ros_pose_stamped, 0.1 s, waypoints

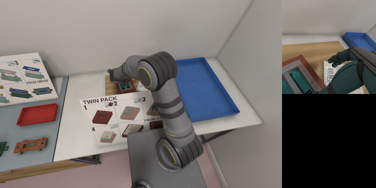R 522 133 96, 20 10 -97, 51 -86 2, 78, tips 13 -6 105, 18 85 106, 4 85 105. Base. Head -10 57. Camera 8 148 731, 53 -9 -84, -17 -99 0
pose: {position: {x: 0.5225, y: 0.1329, z: 0.0957}, orientation: {x: -0.958, y: -0.263, z: -0.113, w: 0.022}}
gripper: {position: 0.0785}
thumb: {thumb_x: 0.0132, thumb_y: -0.0063, thumb_z: 0.1046}
index: {index_x: 0.0179, index_y: 0.0847, index_z: 0.1055}
middle: {middle_x: 0.0036, middle_y: 0.0847, middle_z: 0.1053}
base: {forward: 0.0000, left: 0.0000, turn_left: 0.000}
head: {pan: -0.170, tilt: 1.001}

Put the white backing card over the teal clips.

pose: {position: {x: 0.5175, y: 0.1125, z: 0.0966}, orientation: {x: -0.905, y: -0.415, z: -0.083, w: 0.029}}
gripper: {position: 0.0736}
thumb: {thumb_x: 0.0131, thumb_y: -0.0013, thumb_z: 0.1056}
index: {index_x: 0.0176, index_y: 0.0821, index_z: 0.1062}
middle: {middle_x: 0.0036, middle_y: 0.0838, middle_z: 0.1054}
base: {forward: 0.0004, left: 0.0002, turn_left: 0.000}
head: {pan: -0.169, tilt: 0.999}
